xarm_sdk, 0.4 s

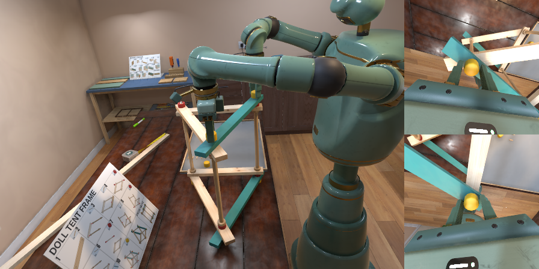R 392 38 445, 0 -1 -100, 40 -92 1, 39. L 535 357 445, 0 0 -100, 7 -100 0, 39. Base. Camera 430 1043 825, 17 -86 -48, -99 -12 -12
right.set_servo_cartesian([391.8, 38.4, 445.5, 179.6, 0.0, 23.6])
right.set_gripper_position(298)
left.set_servo_cartesian([535.4, 357.3, 444.9, 179.9, 0.0, 4.3])
left.set_gripper_position(299)
base.move(0.0, 0.0, 0.0)

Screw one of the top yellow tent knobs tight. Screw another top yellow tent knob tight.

right.set_servo_cartesian([392.0, 38.4, 445.4, 180.0, 0.2, 76.4])
left.set_servo_cartesian([535.2, 357.1, 444.8, 179.9, 0.1, 57.0])
base.move(0.0, 0.1, 0.0)
